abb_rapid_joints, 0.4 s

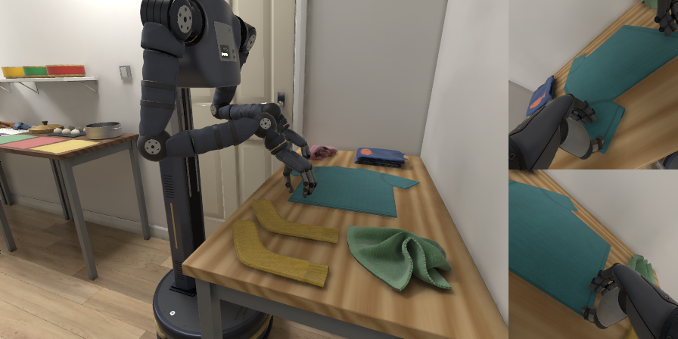R joints -10 12 -29 116 -14 -69 34, 397 -109 833, 0 0 -100, 100 0 0, 30, tips 15 25 124, 21 69 125, 4 71 125, -12 72 122, -28 74 109. L joints -28 12 -19 126 -14 -61 25, 324 153 833, 0 0 -100, -100 0 0, 29, tips 16 -26 124, 21 -68 125, 4 -71 125, -12 -72 122, -28 -74 109. Torso joints 812. Base. Camera 569 -894 1172, -35 88 -32, 93 37 -2
T_ROB_R: MoveAbsJ [-10.3,12.1,-29.0,115.7,-14.5,-69.3,33.6], vmax, fine, tool0;
T_ROB_R: g_MoveTo 29.7;
T_ROB_R: Set_thumb [15.5,25.2,123.7];
T_ROB_R: Set_index [20.8,68.9,125.1];
T_ROB_R: Set_middle [4.2,71.0,125.2];
T_ROB_R: Set_ring [-12.3,72.2,121.6];
T_ROB_R: Set_little [-27.6,74.2,109.1];
T_ROB_L: MoveAbsJ [-28.5,11.9,-19.1,126.1,-14.3,-61.3,25.4], vmax, fine, tool0;
T_ROB_L: g_MoveTo 29.1;
T_ROB_L: Set_thumb [15.6,-25.6,123.8];
T_ROB_L: Set_index [20.8,-68.4,125.1];
T_ROB_L: Set_middle [4.2,-71.1,125.1];
T_ROB_L: Set_ring [-12.3,-72.1,121.6];
T_ROB_L: Set_little [-27.5,-74.0,109.0];
Set_torso [812.0];
Set_base [0.0,0.0,0.0];

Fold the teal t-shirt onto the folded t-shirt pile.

T_ROB_R: MoveAbsJ [-10.3,12.1,-29.0,115.8,-14.4,-69.3,33.6], vmax, fine, tool0;
T_ROB_R: g_MoveTo 34.1;
T_ROB_R: Set_thumb [15.5,22.2,123.7];
T_ROB_R: Set_index [20.8,70.1,125.2];
T_ROB_R: Set_middle [4.2,72.0,125.2];
T_ROB_R: Set_ring [-12.3,72.5,121.7];
T_ROB_R: Set_little [-27.5,74.2,109.1];
T_ROB_L: g_MoveTo 33.7;
T_ROB_L: Set_thumb [14.4,-22.0,124.5];
T_ROB_L: Set_index [20.8,-71.9,125.2];
T_ROB_L: Set_middle [4.2,-71.6,124.8];
T_ROB_L: Set_ring [-12.3,-72.0,121.6];
T_ROB_L: Set_little [-27.6,-73.8,109.0];
